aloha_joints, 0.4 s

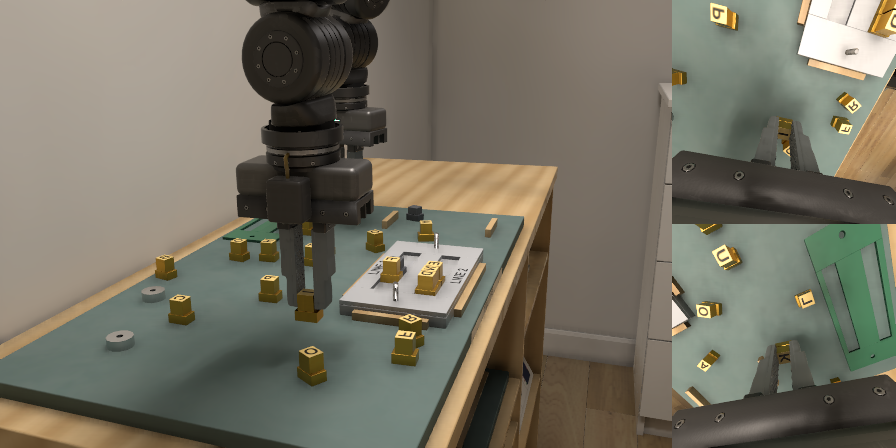R joints 103 13 -122 86 -62 15 -99, 574 -147 73, 0 0 -100, 99 -15 0, 15. L joints 107 29 -123 121 -62 1 93, 443 219 73, -1 0 -100, -100 -9 1, 15. Torso joints 740. Base. Camera 165 732 307, 42 -86 -28, -90 -43 -3
[1.868, 0.508, -2.145, 2.114, -1.076, 0.018, 1.624, 0.14, 1.795, 0.228, -2.121, 1.493, -1.091, 0.256, -1.722, 0.14, 0.740, 0.000, 0.000, 0.000]

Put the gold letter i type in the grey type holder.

[1.887, 0.427, -2.115, 2.067, -1.072, 0.188, 1.651, 0.00, 1.765, 0.205, -1.970, 1.558, -1.227, 0.219, -1.026, 0.00, 0.741, 0.000, 0.000, 0.000]
